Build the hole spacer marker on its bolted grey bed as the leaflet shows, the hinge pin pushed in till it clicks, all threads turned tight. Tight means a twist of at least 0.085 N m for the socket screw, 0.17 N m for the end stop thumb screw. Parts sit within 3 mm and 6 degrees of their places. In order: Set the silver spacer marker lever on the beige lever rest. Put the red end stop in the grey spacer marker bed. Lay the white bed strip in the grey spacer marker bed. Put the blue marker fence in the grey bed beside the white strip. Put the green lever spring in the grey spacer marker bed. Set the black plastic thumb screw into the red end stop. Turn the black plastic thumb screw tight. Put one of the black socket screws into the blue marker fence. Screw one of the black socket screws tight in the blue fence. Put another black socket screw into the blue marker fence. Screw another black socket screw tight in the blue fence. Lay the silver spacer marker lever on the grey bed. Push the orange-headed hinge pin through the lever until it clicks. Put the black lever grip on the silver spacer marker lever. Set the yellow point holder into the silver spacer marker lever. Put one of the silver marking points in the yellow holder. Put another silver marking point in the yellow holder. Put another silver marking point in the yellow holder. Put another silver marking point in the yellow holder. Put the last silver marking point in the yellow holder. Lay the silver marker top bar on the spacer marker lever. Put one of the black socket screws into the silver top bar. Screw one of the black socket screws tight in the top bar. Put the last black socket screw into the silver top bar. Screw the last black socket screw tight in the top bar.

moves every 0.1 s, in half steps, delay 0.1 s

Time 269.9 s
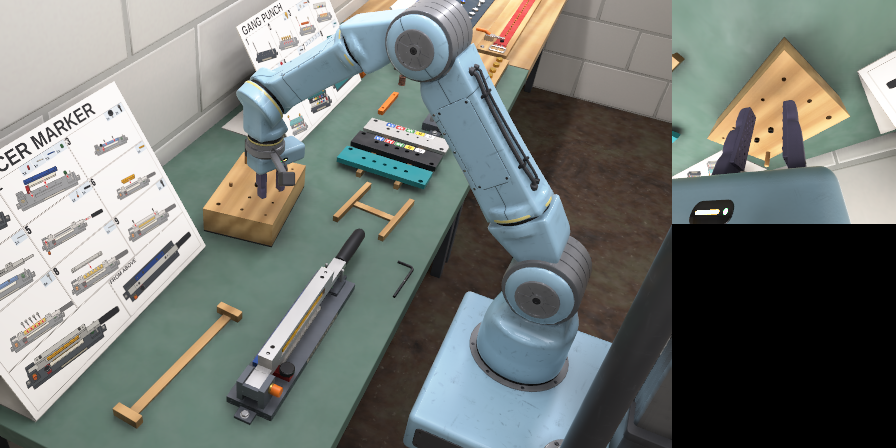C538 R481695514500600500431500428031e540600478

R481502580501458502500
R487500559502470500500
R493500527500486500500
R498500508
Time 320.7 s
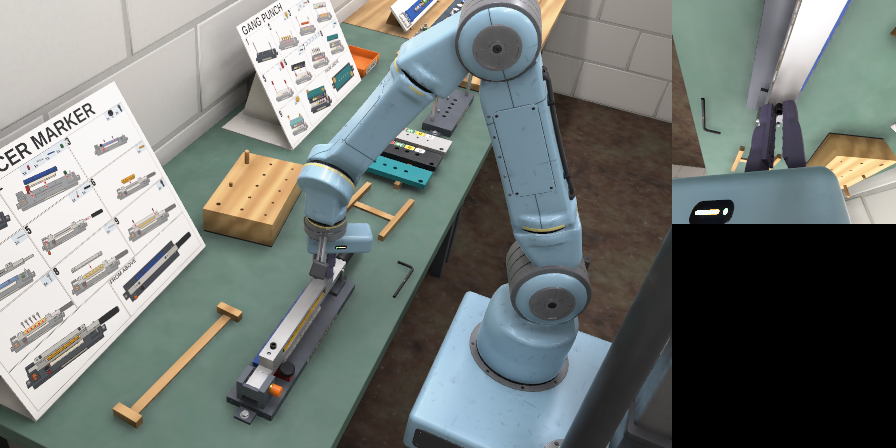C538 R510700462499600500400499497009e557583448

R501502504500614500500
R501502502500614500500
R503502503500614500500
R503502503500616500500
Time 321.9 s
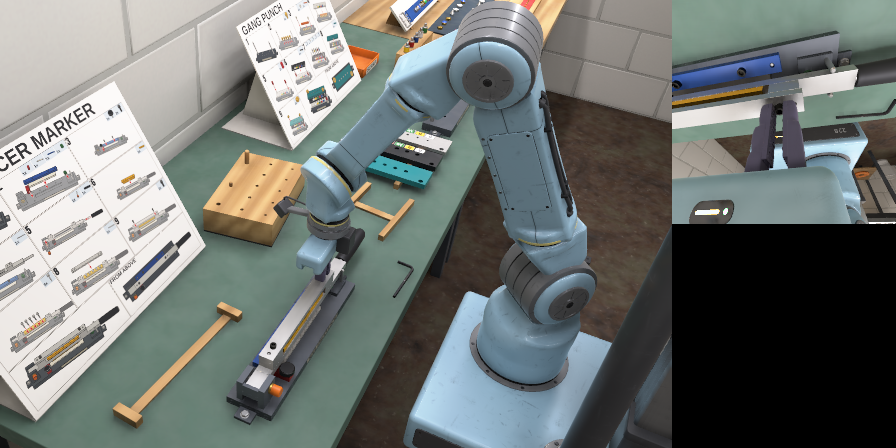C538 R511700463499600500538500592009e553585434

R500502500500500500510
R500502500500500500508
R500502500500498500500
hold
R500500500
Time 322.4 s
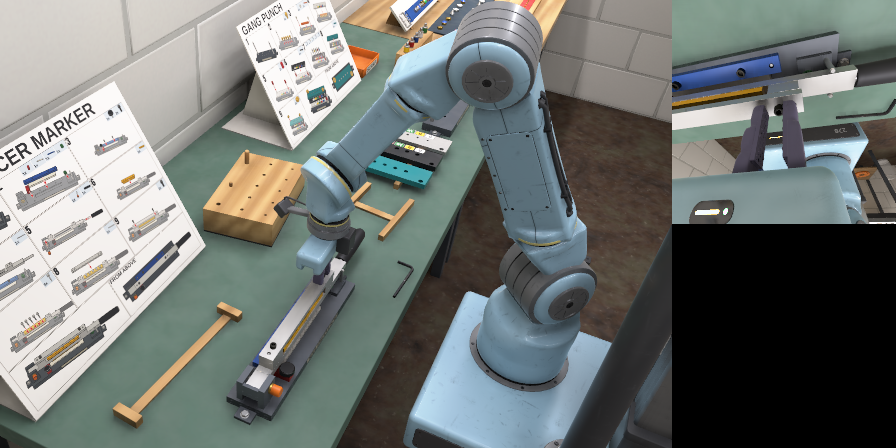C538 R511701463499600500539500592017e553585434

R501498504
R500498506500482500500
R499500504500450500500
R496500501500420500500
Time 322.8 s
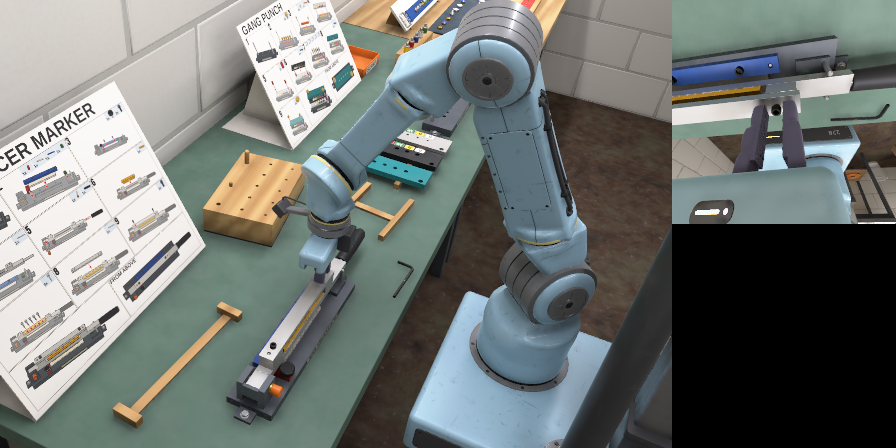C538 R511700464499600500528500596017e553585435

R494500500500400500500
R492500498500390500500
R492500498500388500500
R493500496500388500500
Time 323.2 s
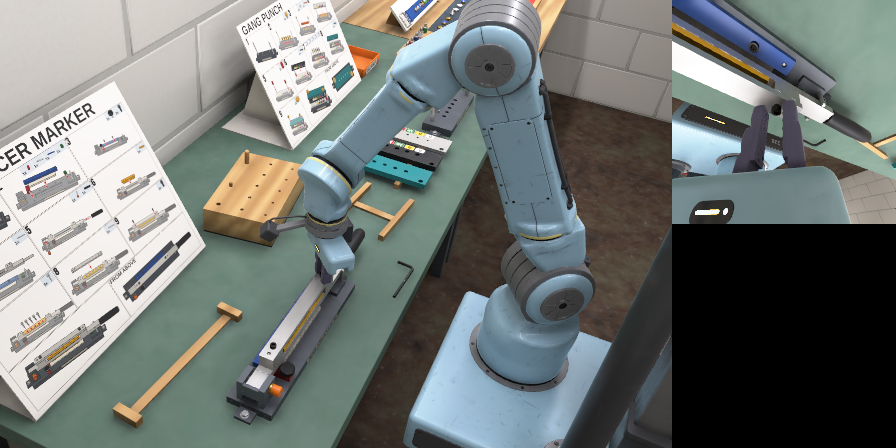C538 R510700463499600500454499589017e554584441

R493500494500386500500
R496500493500388500500
R498500493500386500500
R500500494500388500500
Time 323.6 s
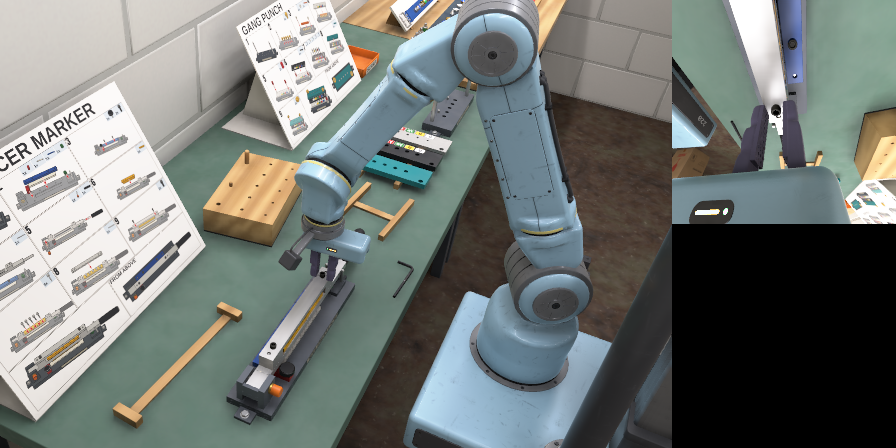C538 R509700462499600500403499524017e555584446

R500500492500386500500
R502500492500388500500
R504500493502384500500
R506500493502384500500
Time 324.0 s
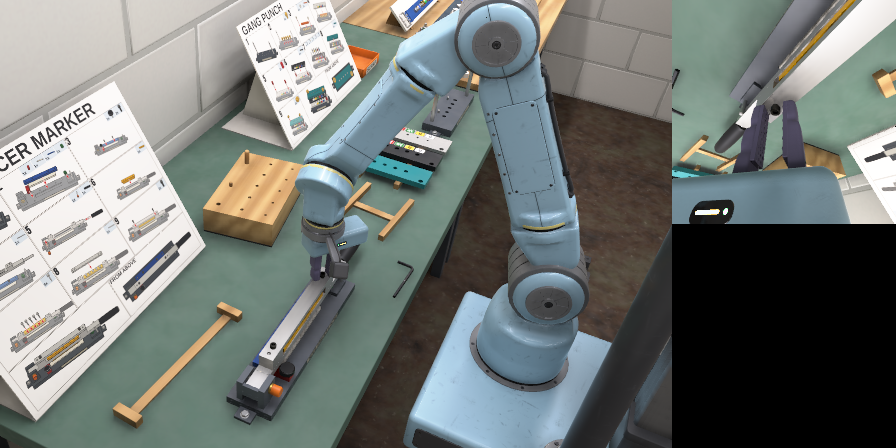C538 R509700460499600500419499441017e557583451

R507500496500388498500
R507500498500386498500
R509500498500388500500
R508500500500386500500
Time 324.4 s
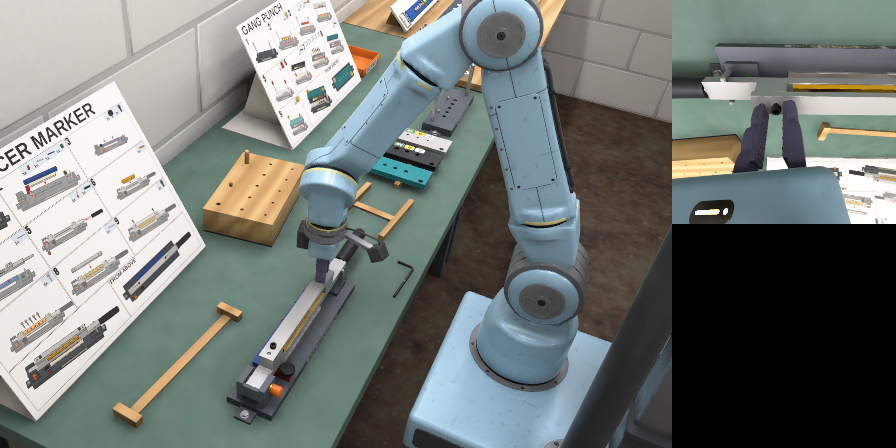C538 R510700460500600500491500400017e558583455

R508500502500384500500e510502534
R507500504500388500500
R507500506500388500500
R505500505500388500500
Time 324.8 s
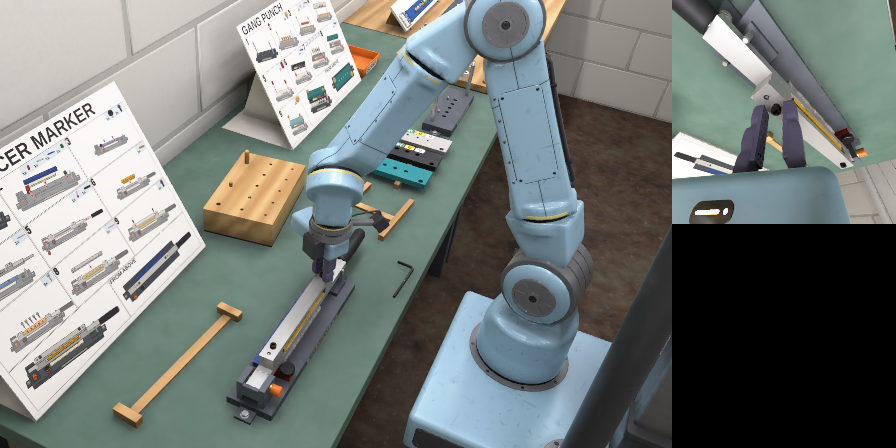C538 R512700460500600500577501437017e561584463

R502500507500386500500
R502500509500388500500
R500500508500388500500
R498500508498388500500
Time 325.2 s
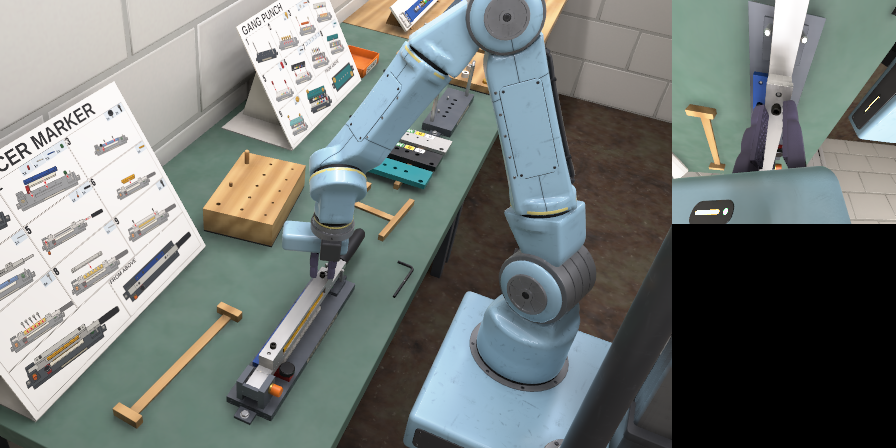C538 R513700462499600501600501506017e562584468

R496500507500386500500
R496500507500386500500
R495500505500386500500
R493502502500392500500
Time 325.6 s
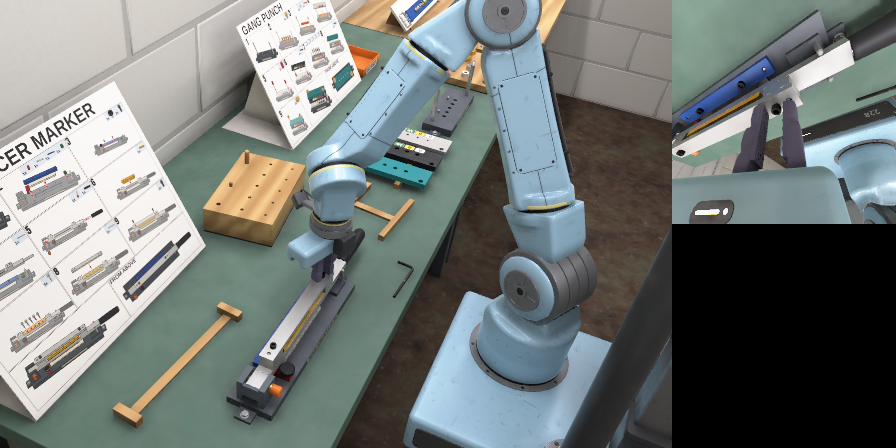C538 R512700463499600500560500580017e563587477

R494502499500408500500
R497500497500436498500
R498500500500472498500
hold
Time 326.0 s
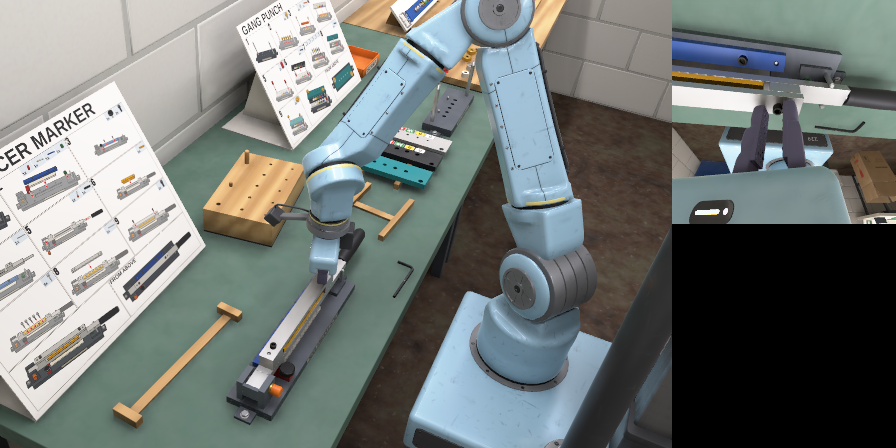C538 R511700463500600500506500600017e563590484

hold
hold
R500500500500500500483
hold
hold
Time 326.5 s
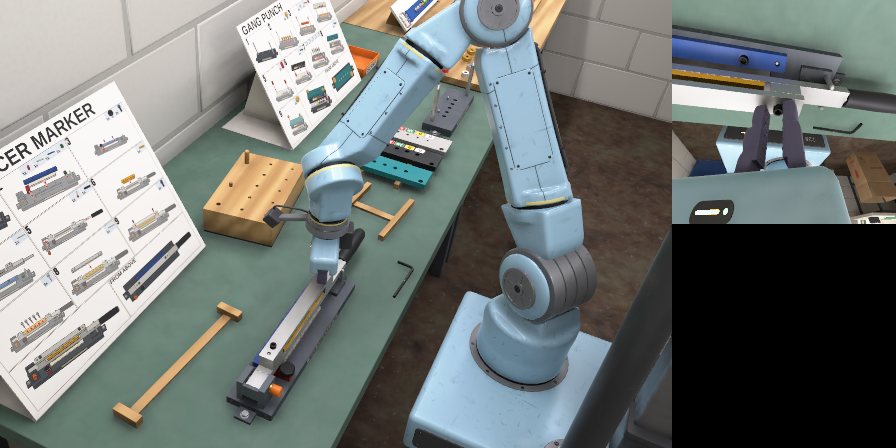C538 R511700463500600500505500600012e563590484

hold
hold
hold
R502500500500518500500
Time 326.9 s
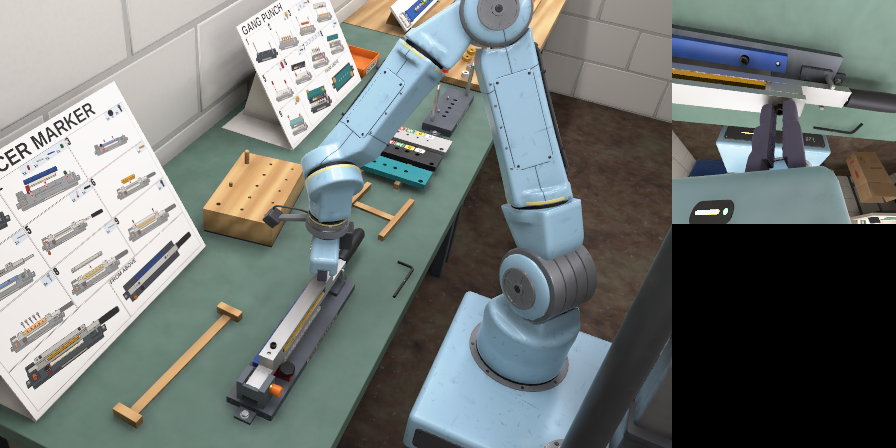C538 R511700463500600500505500600009e563590484

R502500499500550500500
R503500497500580500500
R503500497500600500500
R503500497500610500500
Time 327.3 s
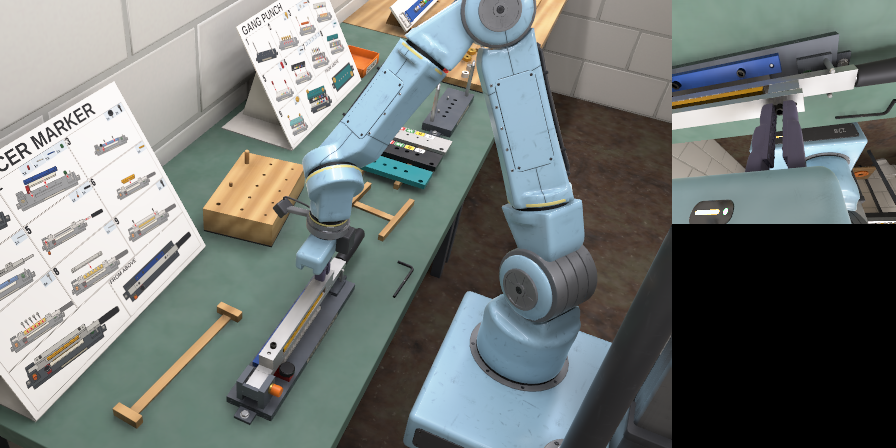C538 R511700463500600500547500588008e563589481

R503500495500614502500
R503500495500614502500
R501500494500612500500
R499500496500612500500
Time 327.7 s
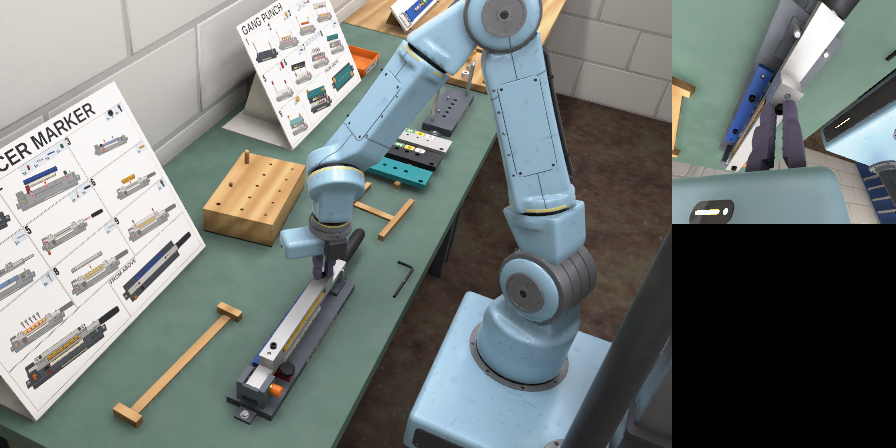C538 R512700462499600500598501521008e562586472

R499500496500612500500
R499500496500616500500
R497500495500614500500
R497500497500616500500
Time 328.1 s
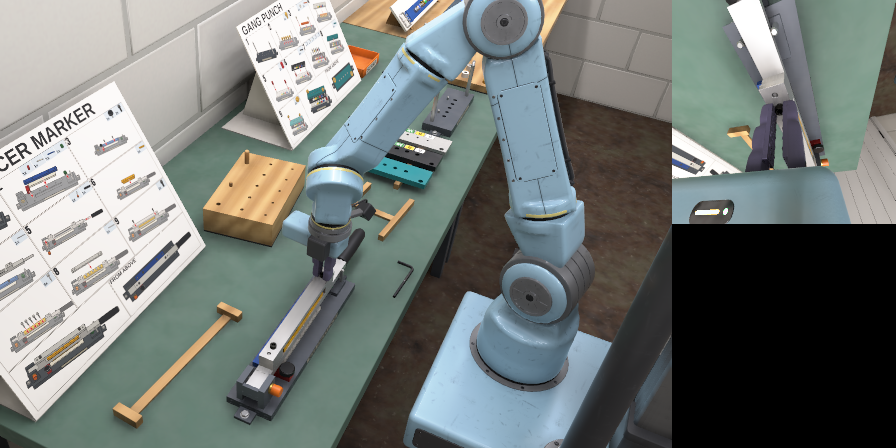C538 R512701461499600500581500441008e561584465

R497500497500616500500
R496500499500614500500
R496500499500612500500
R496500501500614498500
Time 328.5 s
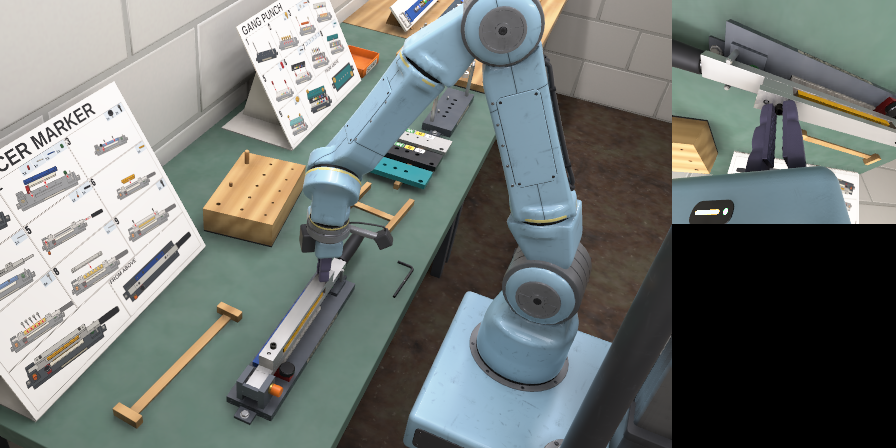C538 R511701461499600500507500400008e560583458

R496500501500614500500
R496500501500612500500
R497500503500612500500
R497500503500614500500
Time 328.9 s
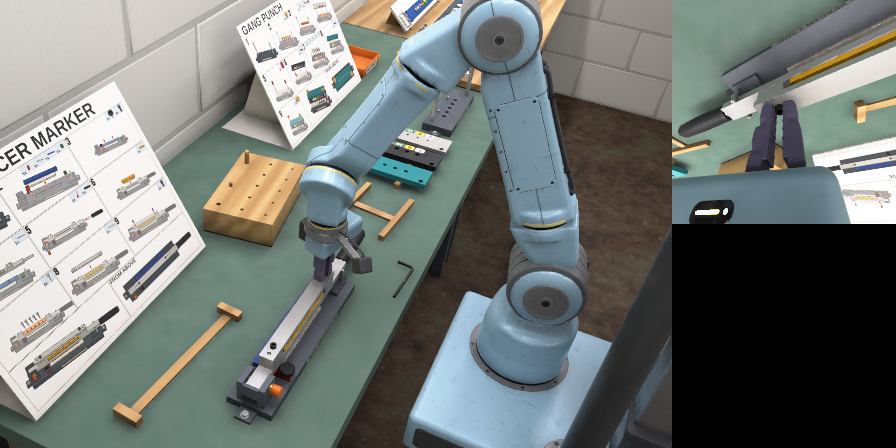C538 R510701461499600500429500430008e558583453

R499500504500612500500
R499500504500616500500
R499500504500616500500
R501500504500614500500
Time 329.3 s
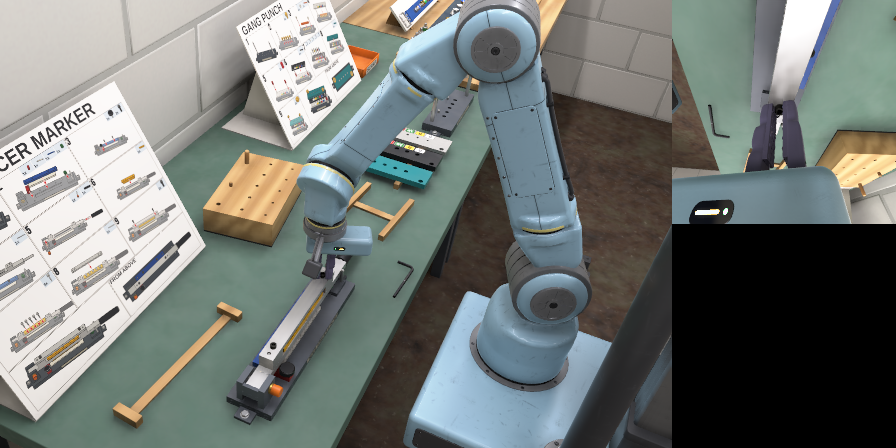C538 R510701462499600501400499508008e556583448

R501500504500612500500
R503500503500612500500
R503500503500614502500e496502483
R504500501500614502500
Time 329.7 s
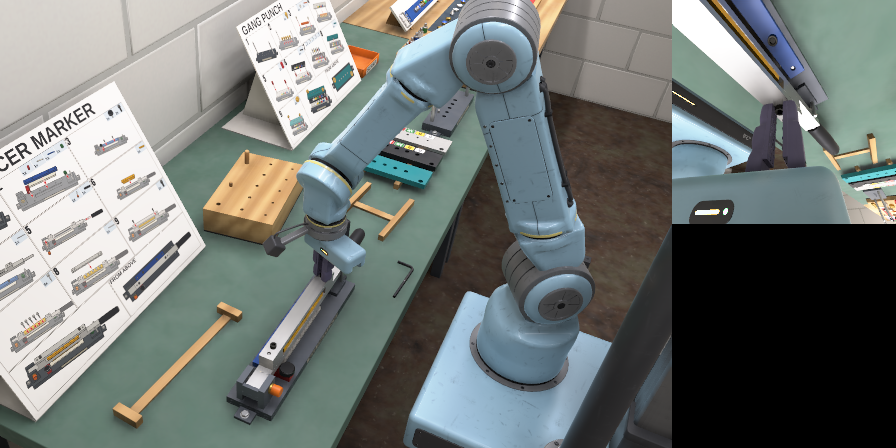C538 R510701462500600501442499581008e555584442

R504500501500612500500
R504500499500606500500
R504500499500594502500
R504500499500564500500
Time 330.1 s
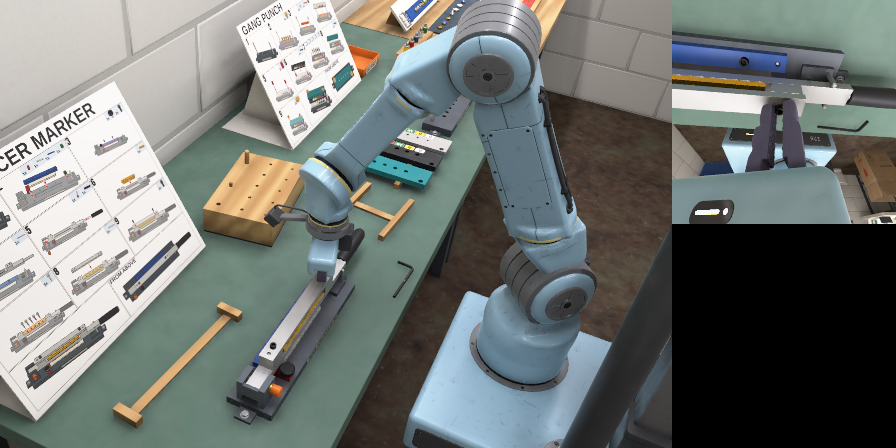C538 R511701463499600501519500598008e554585436

R502500500500528500500
R500500500500508500500
hold
hold
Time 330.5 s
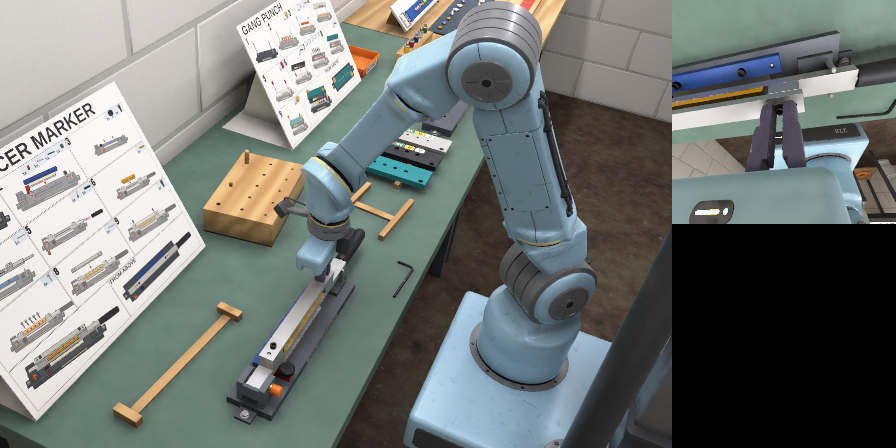C538 R511701463499600501539500592009e553585434

R500500500500498500510
R500500500500498500508
R500500500500500500500
hold
hold
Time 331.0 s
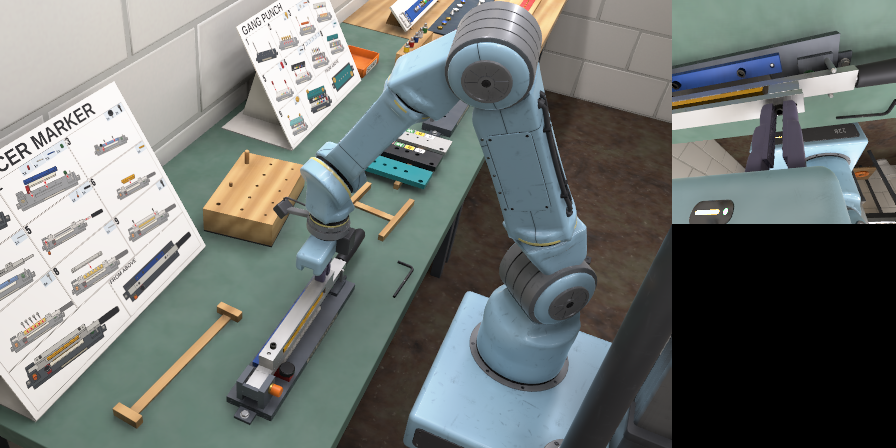C538 R511701463499600501539500592009e553585434

hold
hold
hold
R502500500
R503500505
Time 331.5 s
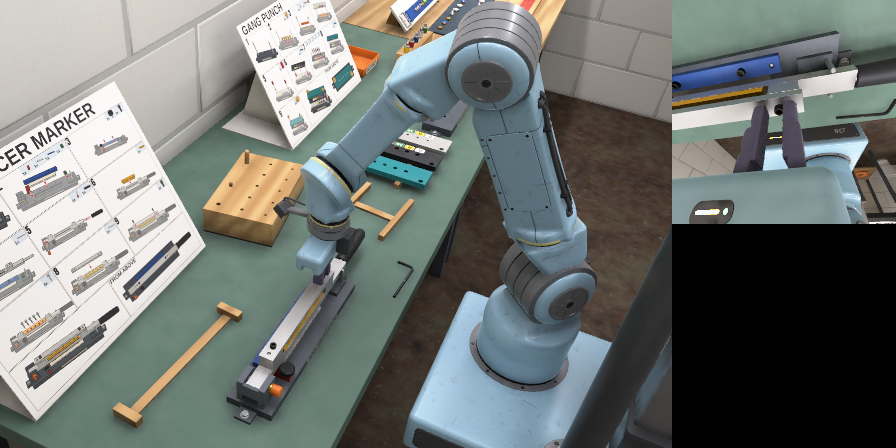C538 R511701463499600501539500592017e553585434

R500500506500482500500
R497500503500450500500
R494498500500420500500
R494498500500400500500
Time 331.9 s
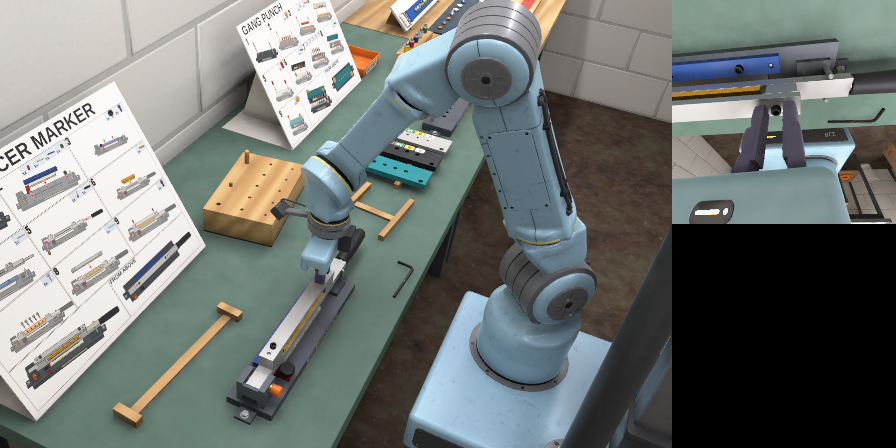C538 R511701463499600501522499598017e553585436

R494500500500392500500
R492502498500386500500
R493500496500384500500
R493500494500386500500
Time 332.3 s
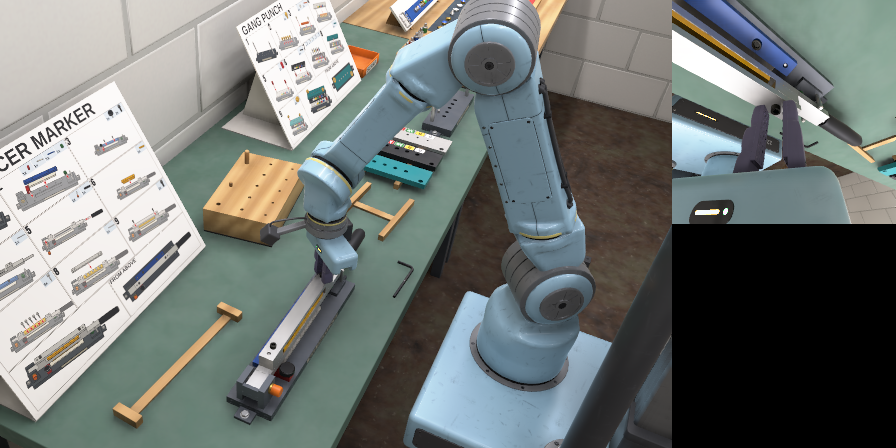C538 R510701463499600501446499584017e554584442

R496500493500388500500
R498500491500386498500
R500500492500386498500
R500500492500384500500
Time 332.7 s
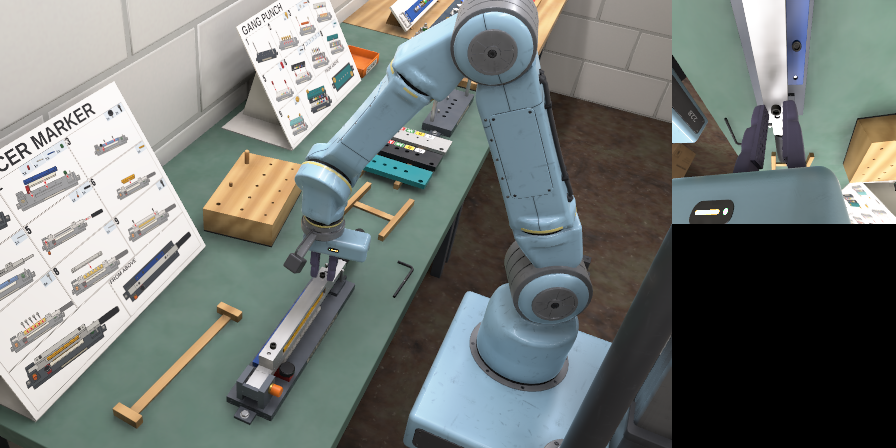C538 R509701462499600500401499514017e556584447

R501500494500388500500
R504500493500386500500
R506500493500388500500
R507500496500386500500
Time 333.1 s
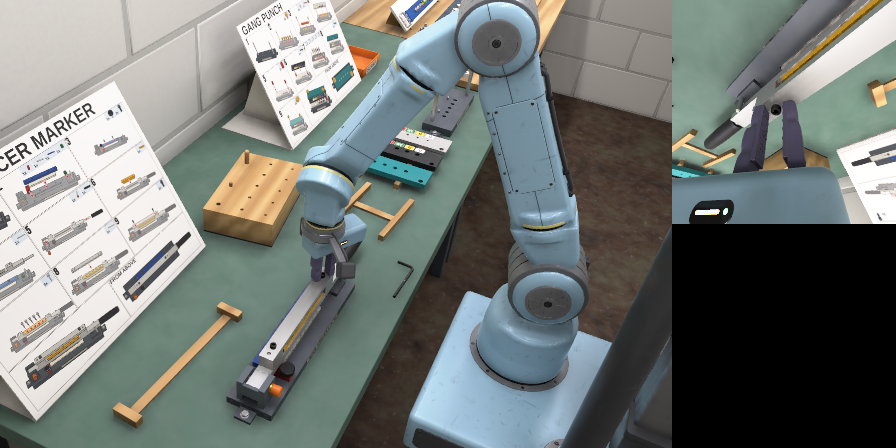C538 R509701460499600500425500433017e557583452

R507500498500386500500
R506500500500386500500
R508500500500388500500
R510500502500388500500
